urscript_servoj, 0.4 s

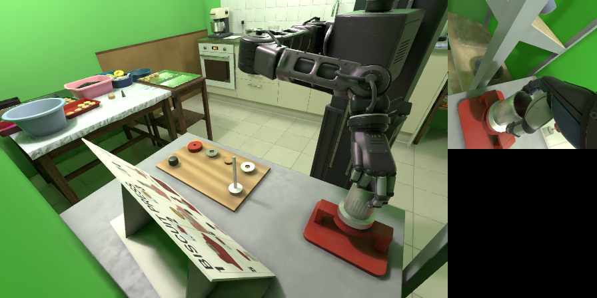R joints 92 -1 -97 104 56 -66 68, 402 205 1003, 0 -1 -100, 70 72 -1, 59, tips 13 3 105, 20 75 105, 6 76 106, -8 34 54, -18 34 48. Torso joints 695. Base. Camera 789 268 1327, -47 -66 -58, -78 62 -7
servoj([1.6115, -0.0131, -1.6952, 1.8103, 0.9859, -1.1465, 1.1889])
rq_move(67)
set_thumb([0.013, 0.003, 0.105])
set_index([0.020, 0.075, 0.105])
set_middle([0.006, 0.076, 0.106])
set_ring([-0.008, 0.034, 0.054])
set_little([-0.018, 0.034, 0.048])
set_torso([0.695])
set_base([0.000, 0.000, 0.0000])

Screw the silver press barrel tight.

servoj([1.5695, 0.0644, -1.6686, 1.6771, 1.3925, -0.8426, 0.2783])
rq_move(98)
set_thumb([0.013, 0.009, 0.105])
set_index([0.020, 0.070, 0.105])
set_middle([0.006, 0.069, 0.106])
set_ring([-0.008, 0.034, 0.055])
set_little([-0.018, 0.033, 0.049])
set_torso([0.699])
set_base([0.000, 0.000, -0.0002])
